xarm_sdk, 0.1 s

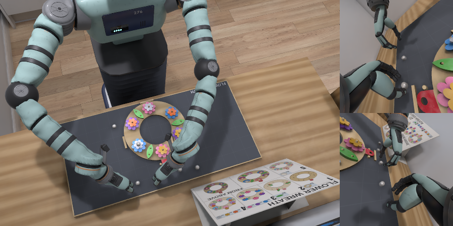R 635 -177 69, 0 0 -100, 71 71 0, 25, tips 12 20 105, 20 59 106, 6 58 105. L 641 -33 45, 0 0 -100, -50 87 0, 26, tips 13 -20 105, 20 -59 106, 6 -58 105. Base. Camera 848 -120 1128, -38 17 -91, 30 95 5
right.set_servo_cartesian([635.3, -176.9, 68.7, -179.9, 0.2, 134.8])
right.set_gripper_position(267)
right.move_thumb(12.2, 20.5, 104.8)
right.move_index(20.1, 58.7, 105.8)
right.move_middle(5.8, 58.1, 105.2)
left.set_servo_cartesian([641.0, -32.8, 44.8, -179.9, 0.0, -150.0])
left.set_gripper_position(276)
left.move_thumb(12.6, -20.0, 104.6)
left.move_index(19.9, -58.9, 105.5)
left.move_middle(5.5, -58.5, 104.9)
base.move(0.0, 0.0, 0.0)

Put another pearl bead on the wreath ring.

right.set_servo_cartesian([635.4, -176.9, 68.6, -179.9, 0.2, 134.9])
right.set_gripper_position(265)
right.move_thumb(12.4, 21.0, 104.8)
right.move_index(20.1, 58.0, 105.7)
right.move_middle(5.8, 58.2, 105.2)
left.set_servo_cartesian([640.7, -32.3, 31.6, -179.9, 0.0, -150.0])
left.set_gripper_position(274)
left.move_thumb(12.5, -20.7, 104.6)
left.move_index(20.7, -58.9, 105.5)
left.move_middle(5.6, -59.1, 105.0)
base.move(0.0, -0.1, 0.0)
